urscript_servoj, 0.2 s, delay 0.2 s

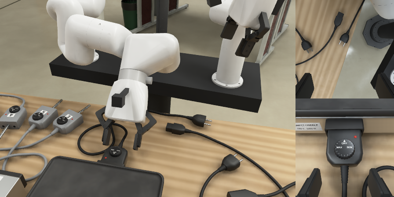R joints 18 85 82 71 48 -80 -91, 606 91 40, 75 8 -65, 10 -99 0, 70. L joints 32 -33 -30 130 -3 72 -60, 418 317 255, 9 -23 -97, -91 -41 2, 89. Camera 1022 294 501, -77 -25 -59, -31 95 0
servoj([0.3104, 1.4764, 1.4278, 1.2321, 0.8452, -1.3938, -1.5846]) # right
rq_move(55) # right
servoj([0.5622, -0.5709, -0.5251, 2.2765, -0.0537, 1.2620, -1.0424]) # left
rq_move(0) # left

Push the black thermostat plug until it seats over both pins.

servoj([0.2537, 1.3911, 1.4079, 1.4742, 0.8535, -1.5006, -1.4382]) # right
servoj([0.5618, -0.5719, -0.5246, 2.2770, -0.0540, 1.2623, -1.0420]) # left
